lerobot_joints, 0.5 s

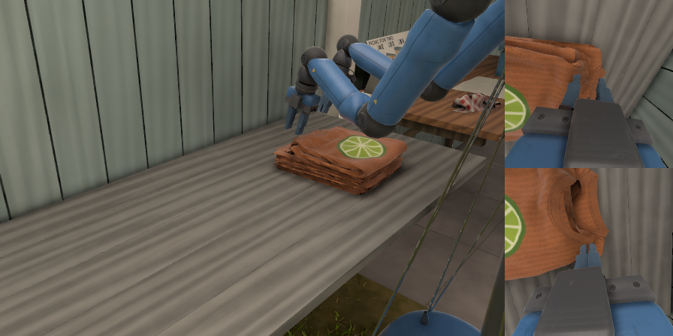R joints 1 28 82 25 -104 -87, 610 -131 147, 7 41 -91, 99 5 10, 4. L joints -22 26 87 -11 -104 112, 587 56 134, 20 12 -97, 98 5 20, 33. Torso joints 714. Base. Camera -287 1162 652, 62 -66 -42, -72 -69 0
{"right_j1.pos": 0.8, "right_j2.pos": 28.0, "right_j3.pos": 82.3, "right_j4.pos": 25.4, "right_j5.pos": -104.5, "right_j6.pos": -87.0, "right_grip.pos": 4, "left_j1.pos": -21.8, "left_j2.pos": 25.5, "left_j3.pos": 86.5, "left_j4.pos": -10.7, "left_j5.pos": -103.7, "left_j6.pos": 112.3, "left_grip.pos": 35, "t1.pos": 713.7, "forward.pos": 0.0, "left.pos": 0.0, "turn_left.pos": 0.0}

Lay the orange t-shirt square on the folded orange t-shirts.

{"right_j1.pos": 0.8, "right_j2.pos": 28.0, "right_j3.pos": 82.1, "right_j4.pos": 25.4, "right_j5.pos": -104.4, "right_j6.pos": -87.0, "right_grip.pos": 8, "left_j1.pos": -21.7, "left_j2.pos": 27.9, "left_j3.pos": 80.8, "left_j4.pos": -8.7, "left_j5.pos": -102.0, "left_j6.pos": 113.2, "left_grip.pos": 35, "t1.pos": 713.7, "forward.pos": 0.1, "left.pos": 0.0, "turn_left.pos": 0.0}
